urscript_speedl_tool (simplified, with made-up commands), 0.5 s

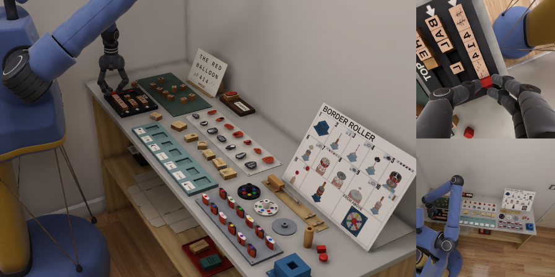R -426 1024 2106, -4 100 -1, -100 -4 -6, 14, tips 0 -19 176, 15 20 178, -15 14 176. Base. Camera 1065, 0 52 85, 100 0 0

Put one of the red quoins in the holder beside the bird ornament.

speedl(in_tool([-0.001, 0.000, 0.011, 0.00, 0.00, 0.00]), a=5)
rq_move(232)
set_thumb([0.000, -0.013, 0.004])
set_index([0.000, 0.017, 0.006])
set_middle([0.000, 0.003, 0.000])
set_base([0.000, 0.000, 0.000])
